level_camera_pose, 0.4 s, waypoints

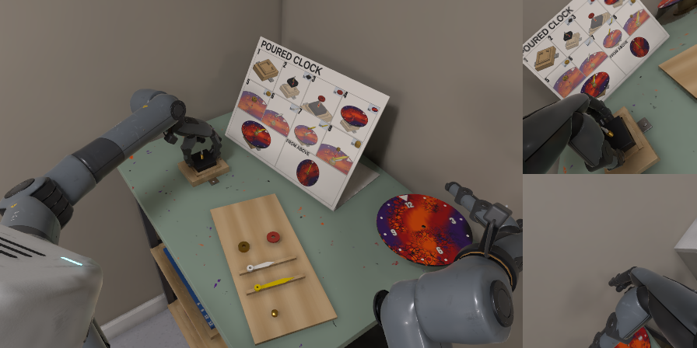R 318 430 411, 5 16 99, 97 21 -9, 96, tips 17 -13 122, 29 106 123, 6 107 125, -18 107 121. L -166 738 865, -1 100 0, -83 -1 -56, 51, tips 17 -12 123, 27 -79 125, 6 -80 124, -13 -42 57. Camera 783, -1 68 73, 100 1 0
R580608353505516599597521491096t500500500i500500500m500500500r500500500 L459685466499600500417499444051t500500500i500500500m500500500r500500500

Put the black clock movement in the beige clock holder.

L459685466501600496417499445036t501480497i499510499m500510498r500501500
